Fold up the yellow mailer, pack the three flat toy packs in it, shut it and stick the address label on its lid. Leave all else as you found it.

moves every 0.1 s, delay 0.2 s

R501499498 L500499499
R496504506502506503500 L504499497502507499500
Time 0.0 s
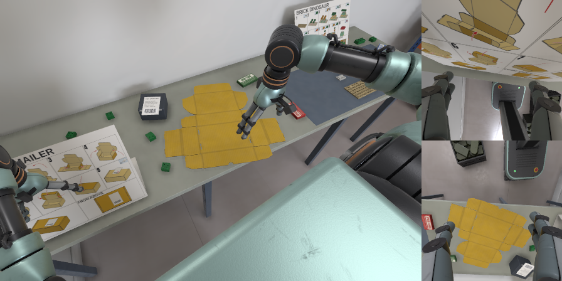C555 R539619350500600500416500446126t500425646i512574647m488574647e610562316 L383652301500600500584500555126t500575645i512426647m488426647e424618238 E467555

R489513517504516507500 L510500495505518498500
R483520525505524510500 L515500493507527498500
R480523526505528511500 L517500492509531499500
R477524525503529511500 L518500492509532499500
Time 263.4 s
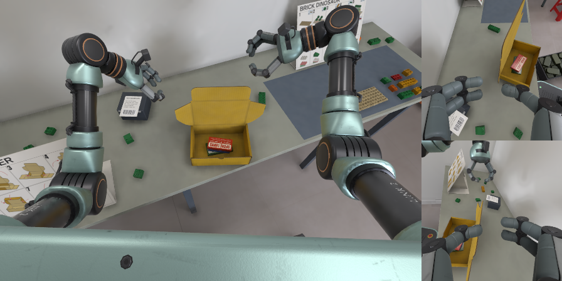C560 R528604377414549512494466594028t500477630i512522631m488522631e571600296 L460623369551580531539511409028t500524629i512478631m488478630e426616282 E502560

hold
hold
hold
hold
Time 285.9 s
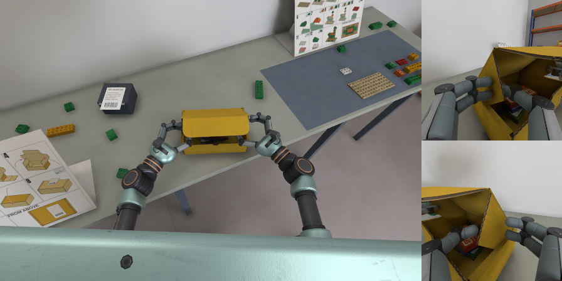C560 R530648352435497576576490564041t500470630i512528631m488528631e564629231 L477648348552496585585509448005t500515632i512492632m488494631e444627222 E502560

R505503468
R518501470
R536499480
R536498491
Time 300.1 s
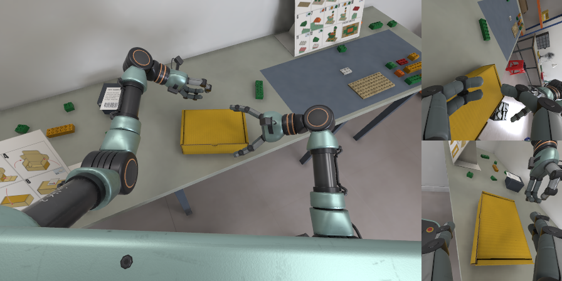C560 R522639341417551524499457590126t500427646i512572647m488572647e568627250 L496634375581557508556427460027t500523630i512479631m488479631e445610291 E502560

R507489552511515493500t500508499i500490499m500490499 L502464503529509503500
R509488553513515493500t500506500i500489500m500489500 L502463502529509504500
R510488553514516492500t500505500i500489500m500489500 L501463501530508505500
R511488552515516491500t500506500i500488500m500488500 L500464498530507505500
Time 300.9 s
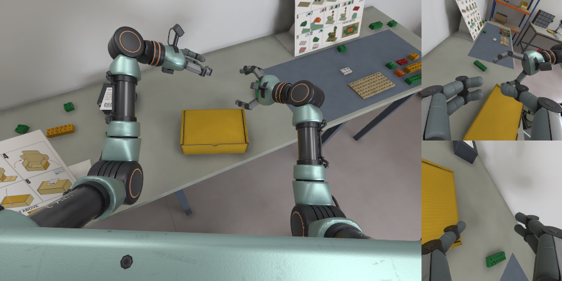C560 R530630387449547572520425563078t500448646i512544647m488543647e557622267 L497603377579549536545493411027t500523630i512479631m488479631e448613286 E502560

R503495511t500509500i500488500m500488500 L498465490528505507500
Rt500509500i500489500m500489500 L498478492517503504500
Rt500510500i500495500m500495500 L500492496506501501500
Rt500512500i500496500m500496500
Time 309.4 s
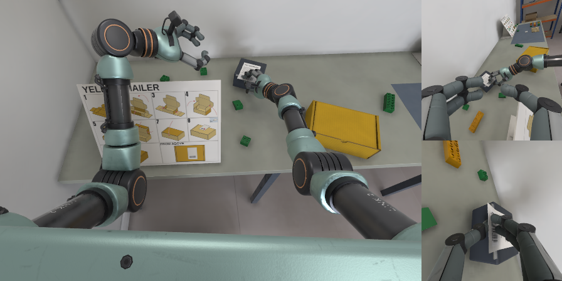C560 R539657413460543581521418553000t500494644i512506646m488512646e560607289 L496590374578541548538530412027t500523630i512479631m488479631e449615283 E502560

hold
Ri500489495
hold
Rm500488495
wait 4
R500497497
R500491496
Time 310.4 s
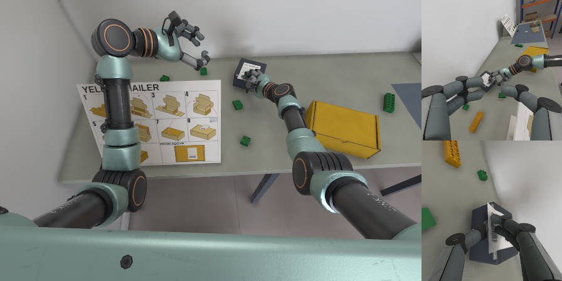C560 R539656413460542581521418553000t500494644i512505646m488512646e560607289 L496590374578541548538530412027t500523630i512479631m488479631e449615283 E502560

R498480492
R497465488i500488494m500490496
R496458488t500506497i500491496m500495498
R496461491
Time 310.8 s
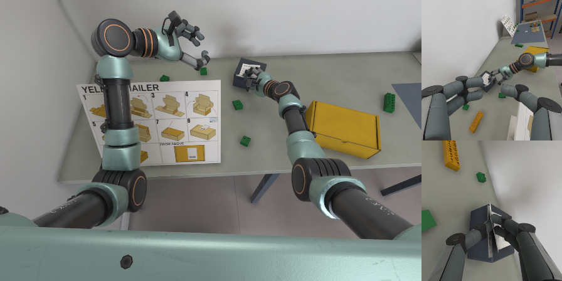C560 R538647410460543581521418554000t500495644i512505646m488510645e560612284 L496590374578541548538530412027t500523630i512479631m488479631e449615283 E502560

R496467493t500508497i500490496m500494498
R497469493t500507497i500491496m500495498
R498475493
R499487496
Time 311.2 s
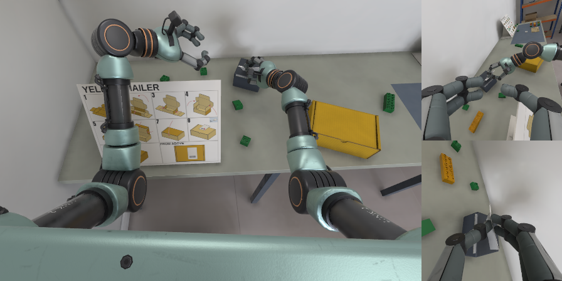C560 R537635407460543581521418554000t500495644i512505646m488510646e558615280 L496590374578541548538530412027t500523630i512479631m488479631e449615283 E502560

R499496498
hold
hold
hold
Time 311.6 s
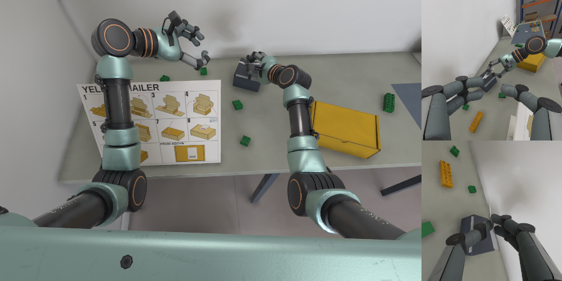C560 R536632407460543581521418554000t500495644i512505646m488510646e558615280 L496590374578541548538530412027t500523630i512479631m488479631e449615283 E502560

R500479499
R500463499
R500469499i500490495m500494498
R500489499m500495498
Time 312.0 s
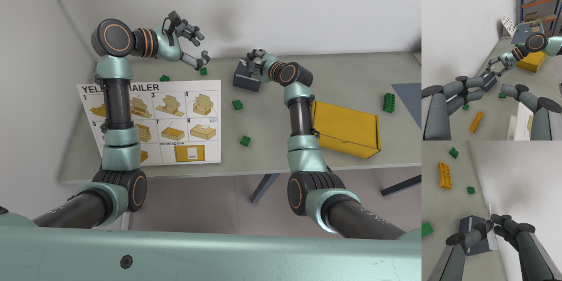C560 R536624407460543581521418554000t500495644i512505646m488510646e558614281 L496590374578541548538530412027t500523630i512479631m488479631e449615283 E502560

hold
Ri500491496
hold
hold
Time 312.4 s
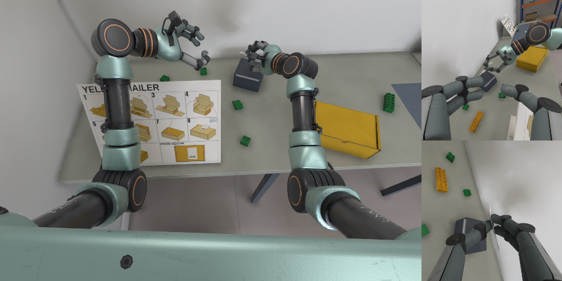C560 R536622407460543581521418554000t500495644i512505646m488510646e558614281 L496590374578541548538530412027t500523630i512479631m488479631e449615283 E502560

B500499497
B502496488
B504491475
B506486461
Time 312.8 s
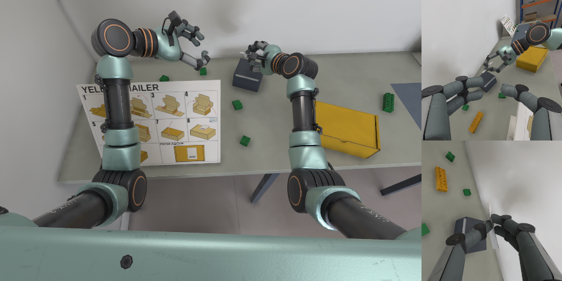C560 R537622407460543581521418554000t500495644i512505646m488510646e559614282 L496590374578540548538530412027t500523630i512479631m488479631e450615283 E502560

B507482449
B508479438
B509476430
B509474425
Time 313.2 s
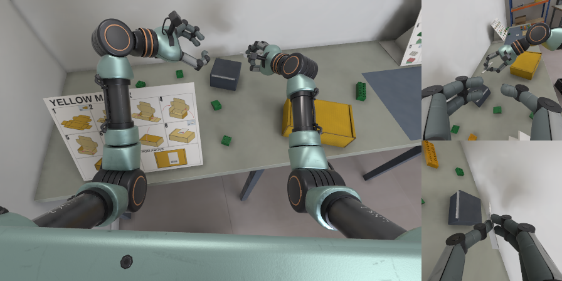C560 R537622407460543581521418554000t500495644i512505646m488510646e555614282 L496590374578540548538530412027t500523630i512479631m488479631e447615281 E502560

B510473423
R500498498 B510473420
B510474422
B509475427
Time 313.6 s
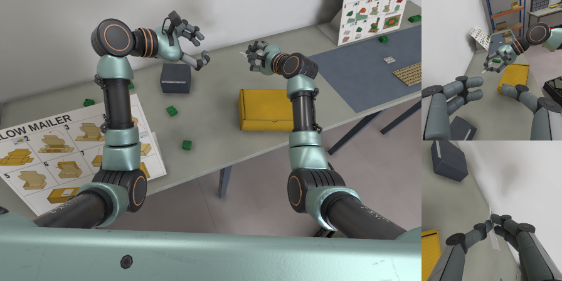C560 R536622407460543581521418554000t500495644i512505646m488510646e558614281 L496590374578541548538530412027t500523630i512479631m488479631e449615283 E502560

B508478436
B507481445
B506486457
Rt500506497i500490495 B504490470
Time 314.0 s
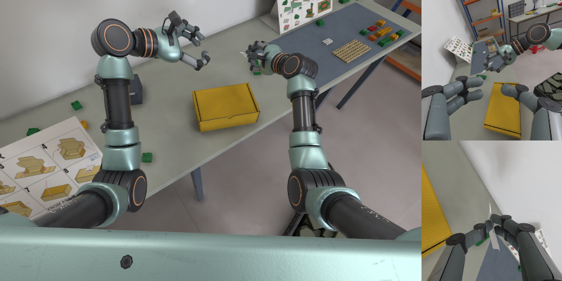C560 R536622406460543581521418554000t500495644i512505646m488510646e557614281 L496590374578541548538530412027t500523630i512479631m488479631e449615283 E502560

B502495484
hold
hold
hold
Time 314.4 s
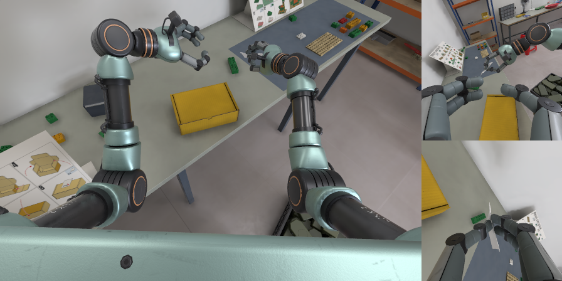C560 R536622407460543581521418554000t500494644i512505646m488510646e557614281 L496590374578541548538530412027t500523630i512479631m488479631e449615283 E502560

R500499499500501500500
hold
hold
hold
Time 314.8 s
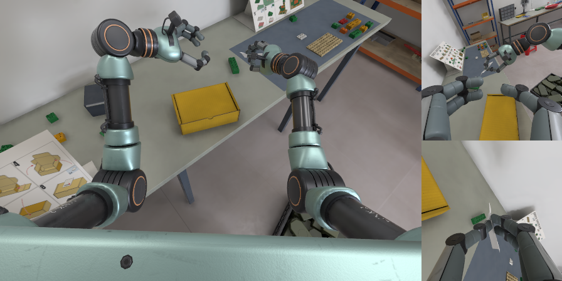C560 R536622407460543581521418554000t500494644i512505646m488510646e558614281 L496590374578541548538530412027t500523630i512479631m488479631e449615283 E502560

hold
R482504489498491499500 L500516510500503500500
R464509478496482498500 L500532522500505500500
R455512472496477498500 L497543528500505500500
R456511472498477499500t500508497i500489495m500494498 L495541526501504500500
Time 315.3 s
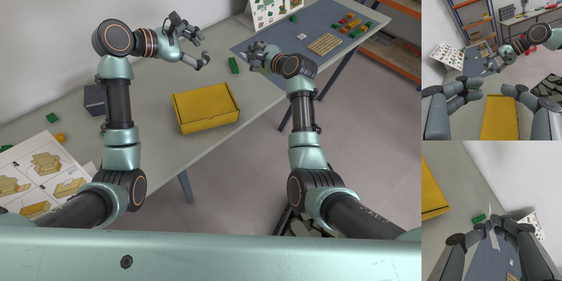C560 R531623404454545577516419557000t500494644i512505646m488510646e556614281 L496595377579541545536530411027t500523630i512479631m488479631e447615285 E502560

R459512470500476500500t500509495i500488493m500493497 L492541524501503500500
R460511467501476502500t500508497i500489495m500494498 L490541522
R461512465502476503500t500509496i500488494m500492497 L486542521
R465513468503478503500t500511495i500487494m500491497 L484540519500499499500
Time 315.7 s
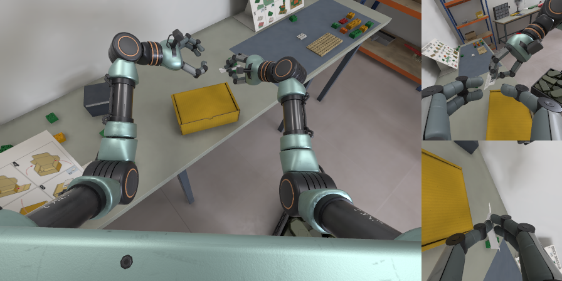C560 R511629390430546554493420560000t500494644i512505645m488510646e552615279 L493615389582540541530530410027t500523630i512479631m488479631e443612288 E502560

R476519478502485502500t500509496i500489494m500493497 L480541517500497499500
R491524490501494501500t500507497i500490495m500495498 L478540515500496500500
R501524493t500506497 L476541513500495501500
R505521490 L478538510500495501500
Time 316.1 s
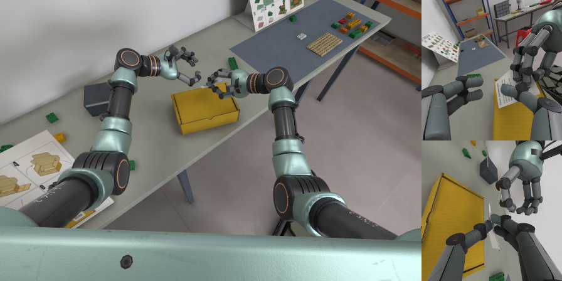C560 R501637380419543539483418555000t500494644i512505646m488510646e550616278 L486632397581539543533530410027t500523630i512479631m488479631e438609291 E502560

R505518488 L494529504
R504516488 L512519501500498501500
R503514490 L523515498
R503513493 L524517496
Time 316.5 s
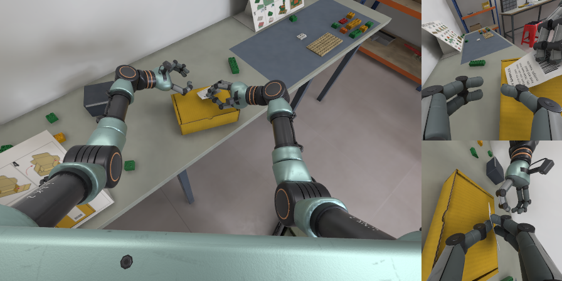C560 R502645377419543539483418555000t500494644i512505646m488510646e551618274 L482644400579540546537530412027t500523630i512479631m488479631e438607294 E502560

R501508496 L519517496
R500502498 L514515497
L507512498
L502508498
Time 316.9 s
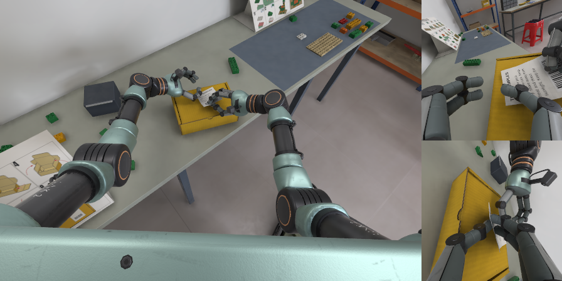C560 R503649375419543539483418555000t500494644i512505646m488510646e551619272 L490652399578540547537530412027t500523630i512479631m488479631e442606295 E502560

hold
Rt500508497 Lt500500499
Rt500509495i500489494m500493497
Rt500511495i500488494m500492497
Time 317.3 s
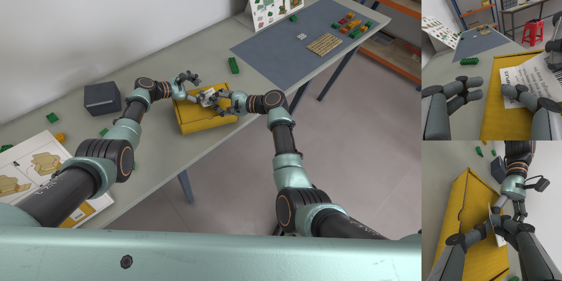C560 R503649375419543539483418555000t500494644i512505646m488510646e551619273 L491654399579540547538529412026t500522630i512479631m488479631e443605297 E502560

Rt500507497i500491495m500495498
Rt500508496i500489494m500494497 Lt500500501
Rt500504498i500494497m500497498
Rt500501500i500500501m500500501
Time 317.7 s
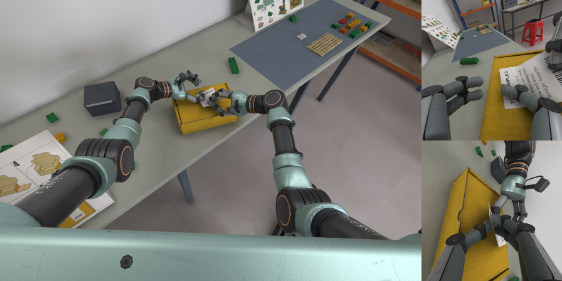C560 R503649375419543539483418555000t500494644i512505646m488510646e551619273 L491654400579540547538529412026t500522629i512479631m488479631e443605297 E502560

Rt500499500i500502500m500502500
Rt500497500i500503500m500503500
Rt500496499i500504499m500504499
Rt500490500i500510500m500508500 Lt500501501
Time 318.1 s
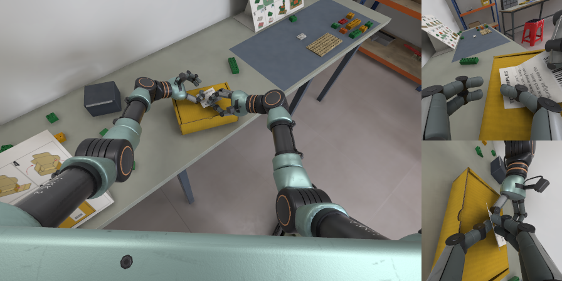C560 R503649375419543539483418555000t500493644i512506646m488512646e551619273 L491654400579540547538529412026t500522629i512479631m488479631e443605297 E502560

Rt500486501i500512501m500508501
Rt500486501m500505501
Rt500489500
Rt500493500i500503500
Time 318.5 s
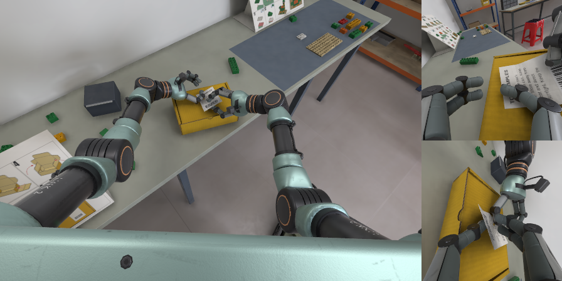C560 R503649375419543539483418555024t500478645i512518647m488519647e552619273 L491654400579540547537529412026t500522630i512479631m488479631e443605297 E502560

hold
Rt500499500
Rt500501500
Rt500502500
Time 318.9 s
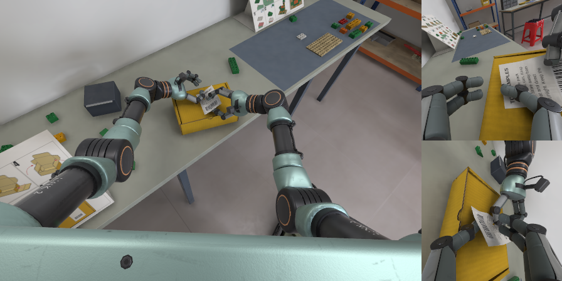C560 R503649375419543539483418555029t500473645i512520646m488519647e551619273 L491654399579540547537529412026t500522630i512479631m488479631e443605297 E502560

Rt500503500
Rt500503501
R502500496t500503501
R505500491t500503500
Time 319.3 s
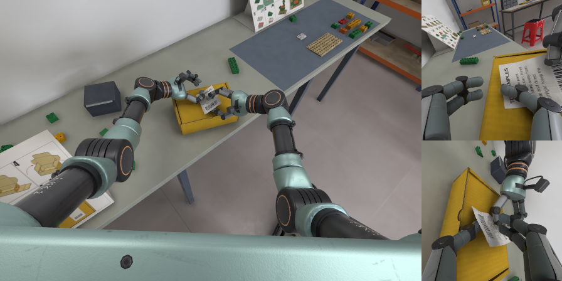C560 R503649375419543539483418555027t500476645i512520646m488519647e551619273 L491654400579540547537529412026t500522630i512479631m488479631e443605297 E502560

R508500485t500503500
R512499480
R520496482
R532493489t500500499
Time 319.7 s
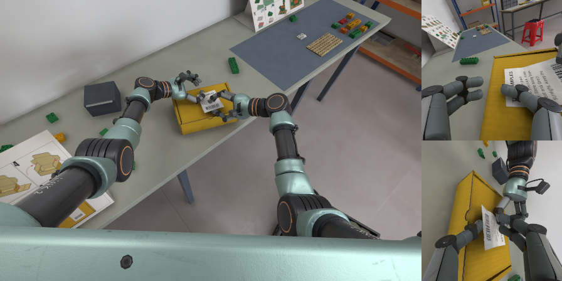C560 R506649369419543539483418555023t500479646i512520646m488519647e553622267 L491654400579540547538529412026t500522630i512479631m488479631e443605297 E502560

R535485500 Lt500501500
R528475511t500499500
R516474514
R505486508
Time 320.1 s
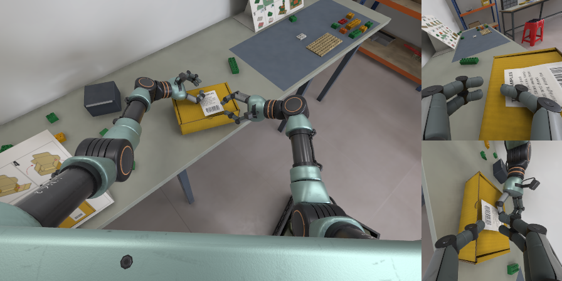C560 R519642370419543539483418555024t500479645i512520646m488519647e562622267 L491654400578541547537529412026t500522629i512479631m488479631e442604297 E502560

hold
hold
hold
hold
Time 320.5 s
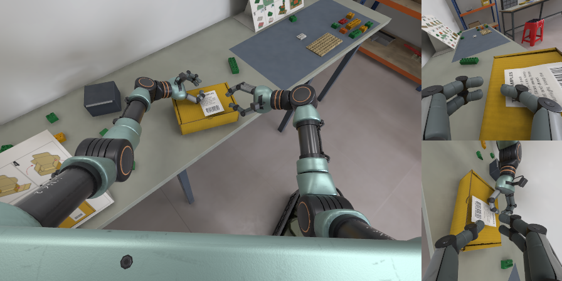C560 R519640371419543539483418555024t500479646i512520646m488519647e563621269 L491654400579540547538529412026t500522629i512479631m488479631e443604297 E502560

hold
R500500500
hold
R500500500
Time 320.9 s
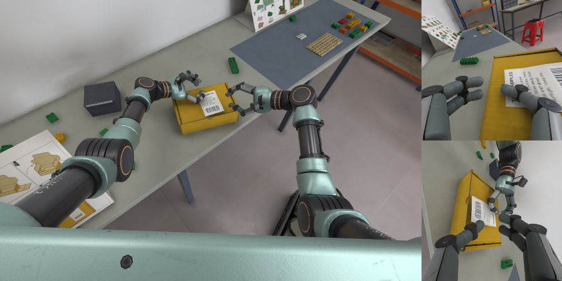C560 R519640371419543539483418555024t500479646i512520646m488519647e563621269 L491654400579540547538529412026t500522629i512479631m488479631e443604297 E502560

R500500500
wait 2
R493499514492506501500 L499496498
R485499528485512502500 L500490497499501500500
R481498536482515502500 L505487491493503497500
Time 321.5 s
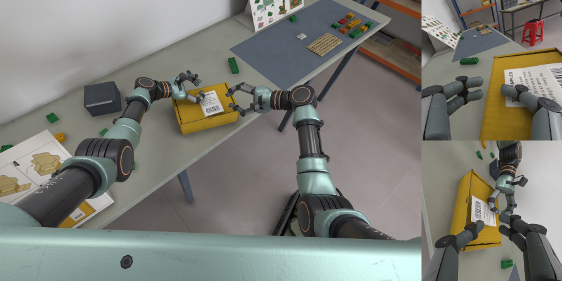C560 R519641373419544540486420559024t500479646i512520646m488519647e562621271 L491654399578541547537529412026t500522629i512479631m488479631e442605296 E502560

R481499536481516502500 L510488483486506493500
R482498534481516501500 L514489478482508492500
R483501533483515501500 L515490478483507492500
R484512527489510501500 L513497481489504495500
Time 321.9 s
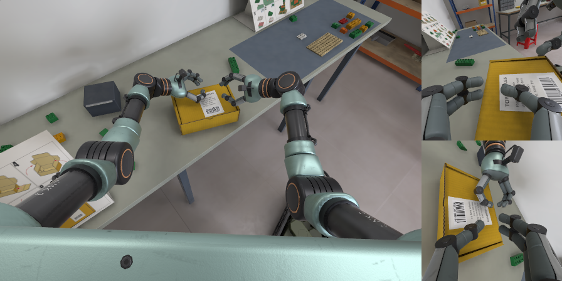C560 R511641388427553543503439579024t500479646i512520646m488519647e554612283 L495650393584542534532511406027t500523630i512479631m488479631e443604296 E502560

R485523520 L510504484
R490524510 L508509488
R496518501 L506512492
R500512497 L504511496
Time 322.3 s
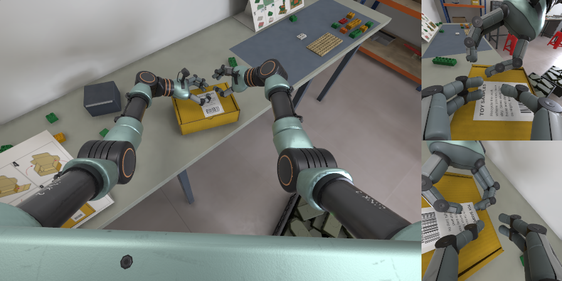C560 R505647398430557544511448584024t500479646i512520646m488519647e551603293 L499650387587541527529500404027t500523630i512479631m488479631e445607294 E502560

R501508497 L502507497500501500500
L496503497
Rt500499500 L489501496500500500500
L485501495
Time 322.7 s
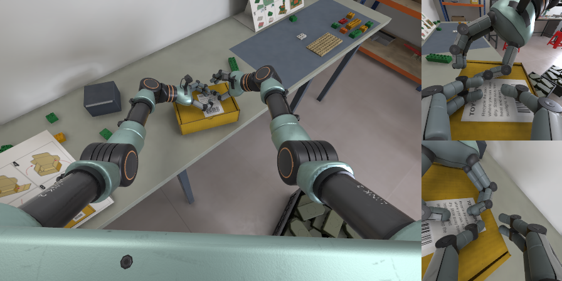C560 R505652398430556544511447584022t500480645i512520646m488519647e551602294 L500654386588541526529500404027t500523630i512479631m488479631e445606295 E502560

R502502499t500497501 L484501495
R503497499 L490496496
R503490498t500496501 L499489497
R505488487 L512487490
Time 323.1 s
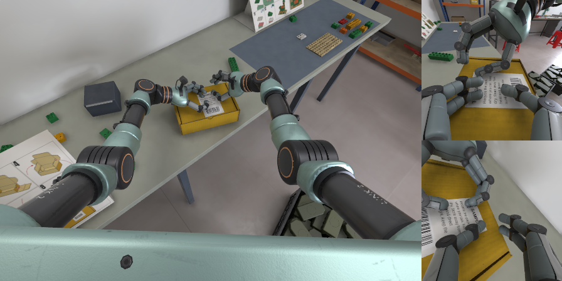C560 R505652398430556544511447584022t500480645i512520646m488519647e552602294 L495654385587541527529500404026t500523630i512479631m488479630e442608293 E502560

R507491472t500499500 L524491478
R507500471t500501500 L524499476
R504507482 L514507485
R501510495 L505511496
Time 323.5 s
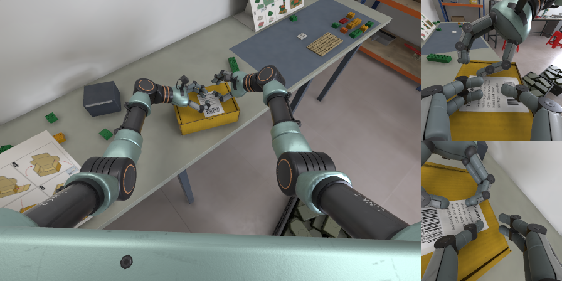C560 R507649390431557545511447584025t500478646i512520646m488519647e551611284 L502651378587541526529500404026t500523630i512479631m488479630e446615284 E502560

R499509500 L500510500
R499504501 L495504499
L489501495
L485501494
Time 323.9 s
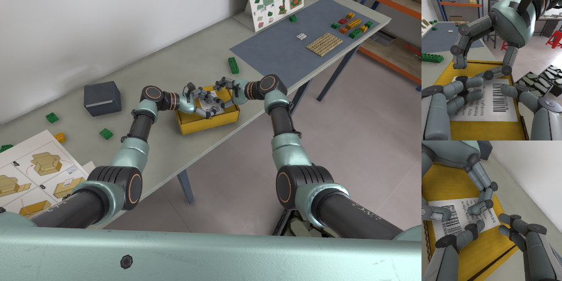C560 R508652389430556544511447584022t500480645i512520646m488519647e551612283 L503655378588540526529500404026t500523630i512479631m488479630e446615284 E502560

R501501499t500497501 L485500494
R502496499t500496501 L490496496
R503490497 L498489498
R505488487 L512486490
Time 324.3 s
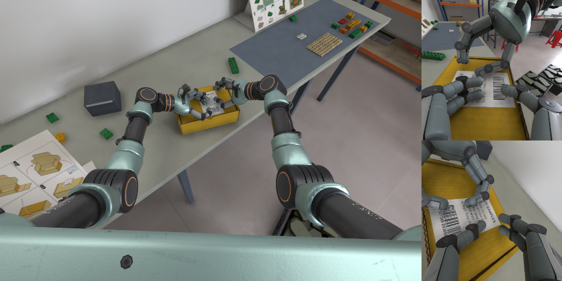C560 R508652389430556544511447584022t500481645i512520646m488519647e552612284 L498655376587541527529500404026t500523630i512479631m488479630e443617282 E502560

R508491473t500500499 L524490478
R507500472t500501500 L523500477
R503507484 L514508486
R500511496 L505511496
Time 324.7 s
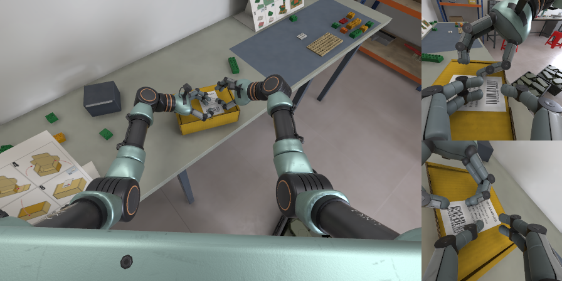C560 R510649382431557544511447584025t500478645i512520646m488519647e552618275 L504651370587541526529500404026t500523630i512479631m488479630e448620274 E502560

R499509500 L500509500
R500505500 L495504499
L490501496
L486501494
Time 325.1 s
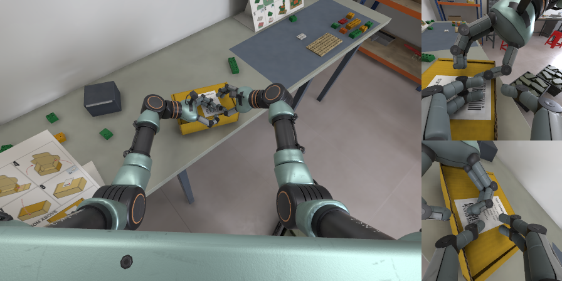C560 R510653380430556544511447584022t500481645i512520646m488519647e552618274 L505655369587541527529500404026t500523630i512479631m488479630e448620274 E502560

R501501500t500497501 L485500495
R502496499t500496501 L490495496
R503489499 L498488498
R509475506t500496501 L498480500
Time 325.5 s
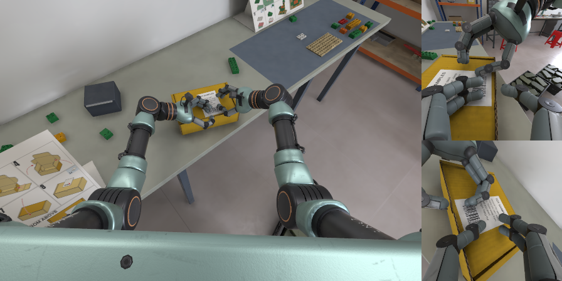C560 R510653380430556544511447584022t500481645i512520646m488519647e552618275 L500655367587541527529500404026t500523630i512479631m488479630e445622273 E502560

R516463515t500499500 L489476502
R516466516t500501500 L481475503
R507484507 L480476504
R507492504 L479478502
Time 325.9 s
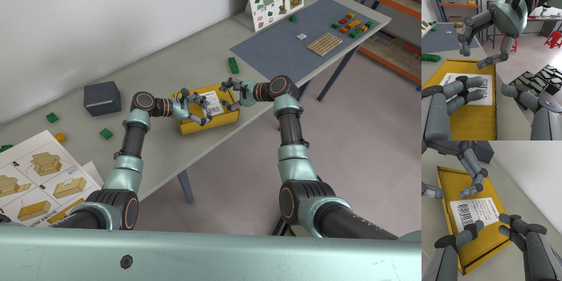C560 R515642384431556545511447584025t500477646i512520646m488519647e555615279 L497647368587541527529500404026t500523630i512479631m488479630e442622273 E502560

R514487506 L476479499
R521483509 L477481496
R522482510 L477483495
R516487507 L483488496
